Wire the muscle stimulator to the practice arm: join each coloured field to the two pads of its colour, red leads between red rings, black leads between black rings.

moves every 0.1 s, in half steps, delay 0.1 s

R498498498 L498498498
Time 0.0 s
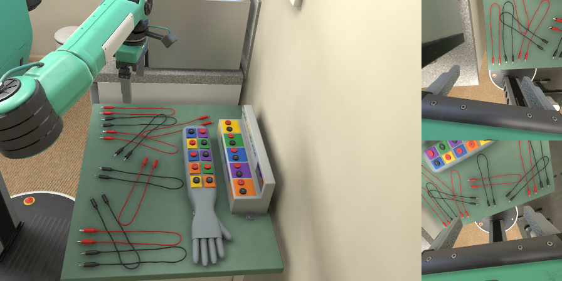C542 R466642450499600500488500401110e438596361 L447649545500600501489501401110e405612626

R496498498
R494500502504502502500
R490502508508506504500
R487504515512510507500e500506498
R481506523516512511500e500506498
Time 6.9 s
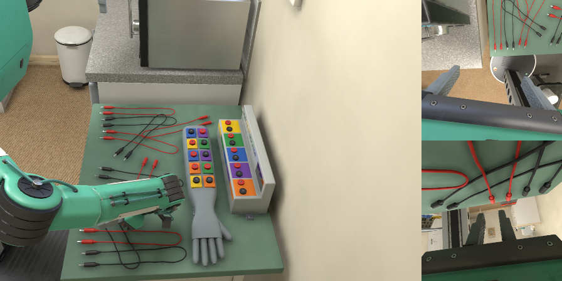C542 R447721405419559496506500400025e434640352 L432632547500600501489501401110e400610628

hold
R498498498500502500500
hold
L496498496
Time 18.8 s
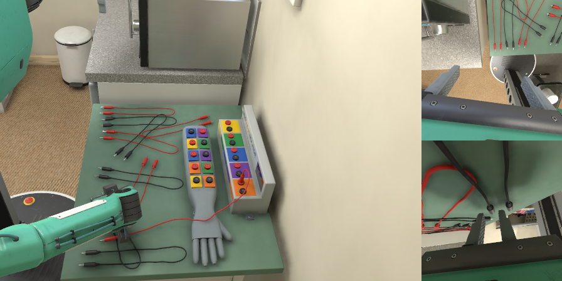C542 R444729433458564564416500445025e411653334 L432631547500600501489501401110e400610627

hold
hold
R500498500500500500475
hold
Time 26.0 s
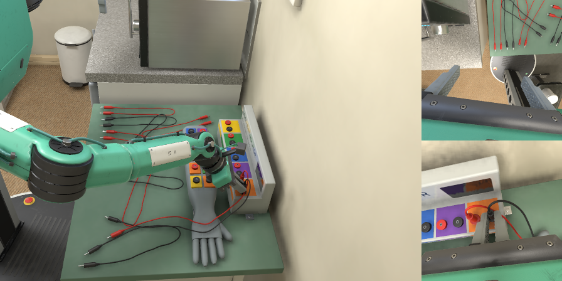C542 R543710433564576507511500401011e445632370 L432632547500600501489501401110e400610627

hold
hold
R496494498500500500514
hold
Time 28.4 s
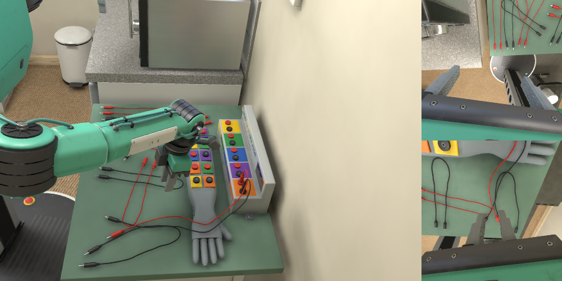C542 R487695416479597491539500408025e437612356 L432632547500600501489501401110e400610627

R425542473483488535500
R429548475481488535500
R433554475481488535500
R443562478481488535500
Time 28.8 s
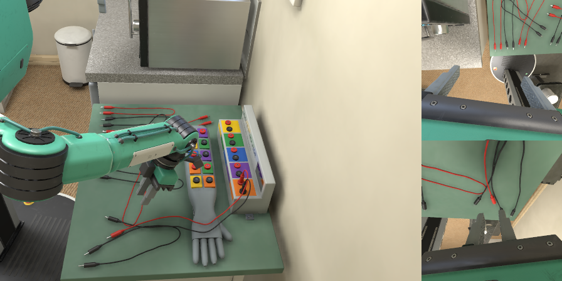C542 R472704411457587477547500412025e439617358 L432631547500600501489501401110e400610627

R453568480481488533500e526550549
R467564485483490527500
R482554491487492521500
R490530494492496510500
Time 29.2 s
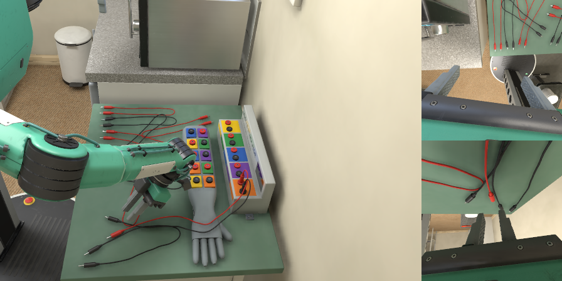C542 R464717407441572463553500415025e444627366 L432632547500600501489501401110e400609628

R496510496
hold
hold
R486510489
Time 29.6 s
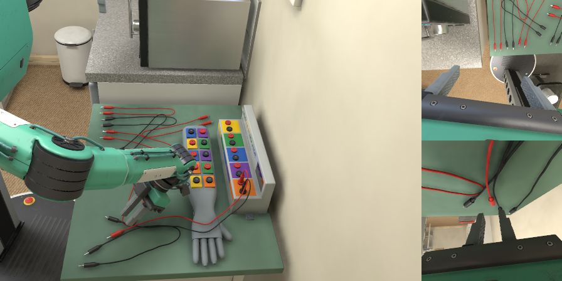C542 R463720407440570461554500416025e445631369 L432631547500600501489501401110e400609628

R473522479500498500500
R467532473
R469536477500498500500
R477536485
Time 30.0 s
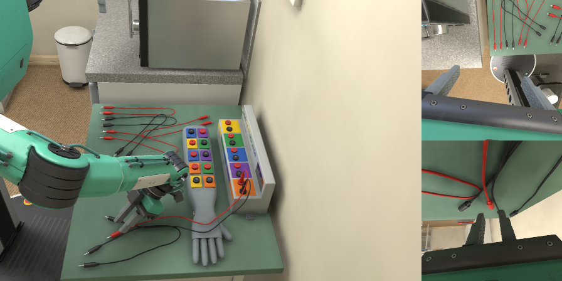C542 R459724404440570461555500416025e443632366 L432632547500600501489501401110e400609628

R486532491e500516504
R494520494
hold
hold
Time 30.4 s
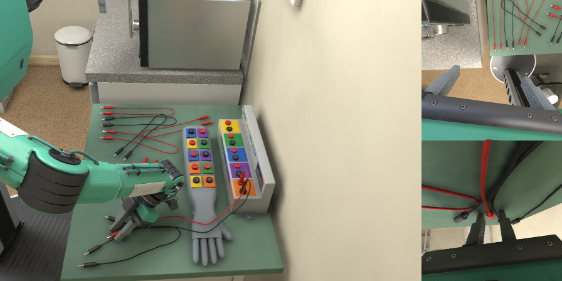C542 R456731402440569460555500417025e442635366 L432632547500600501489501401110e400610627

hold
R498500500502500500475
hold
hold
hold
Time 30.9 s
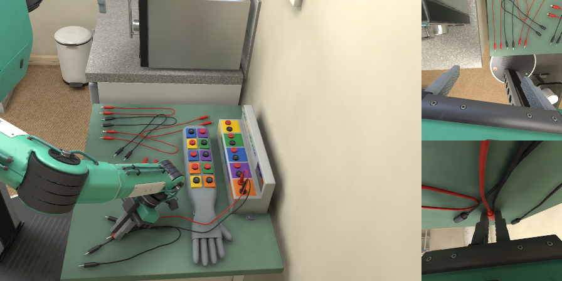C542 R456731401440569460555500417011e442635366 L432632547500600501489501401110e400610627

hold
hold
R500470500506502492500
R504440504511506484500
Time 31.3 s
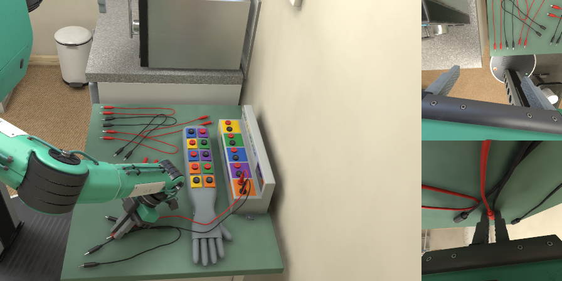C542 R456731402440570460555500417011e442635366 L432632547500600501489501401110e400610627

R515420513517510475500
R523420523519510471500e478440457
R538428536519510469500
R546440546517512469500
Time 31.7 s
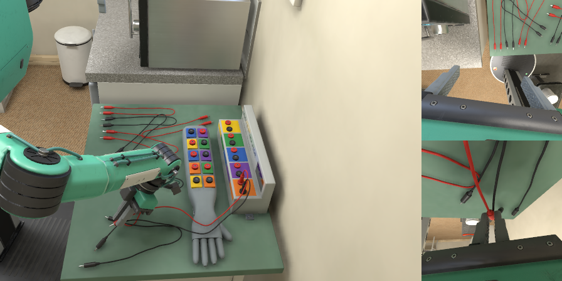C542 R459717404451582471551500414011e438624356 L432631547500600501489501401110e400610627

R550450550517512469500
R550454550517512467500
R548458550517510465500
R548458552517510465500e498474500
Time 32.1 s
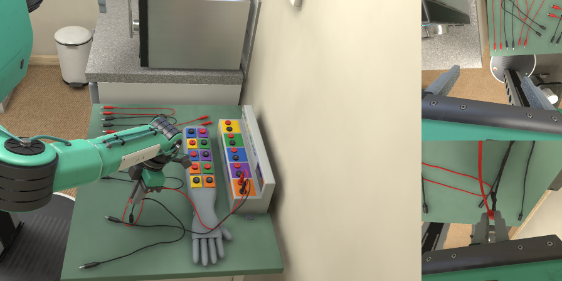C542 R469707413467593483545500410011e436618353 L432632547500600501489501401110e400610627

R550458552517510467500
R550458554515512467500
R548460552515512465500
R546460552513512465500
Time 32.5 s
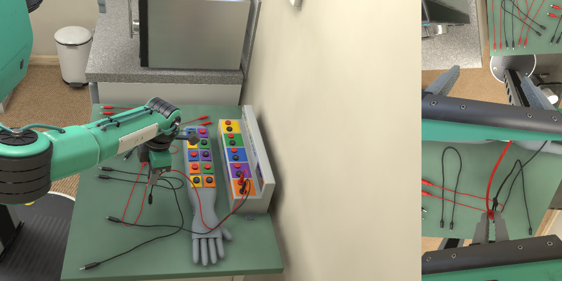C542 R481698426492600497536500407011e436613354 L432631547500600501489501401110e400610627

R546462552513510465500
R548466554513510463500e511484520
R548472554511510464500
R548476556511512464500
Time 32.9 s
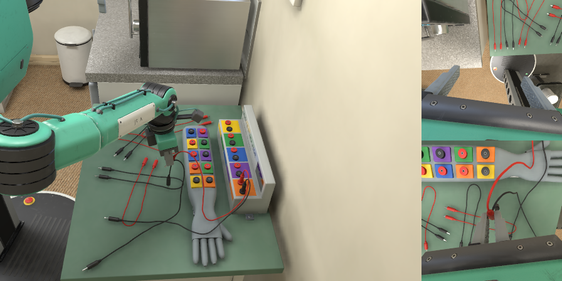C542 R491690437517598505529500404011e437610356 L432631547500600501489501401110e400610627

R550484556511512466500
R550494556509510464500
R546516550507510464500
R538538544507512464500
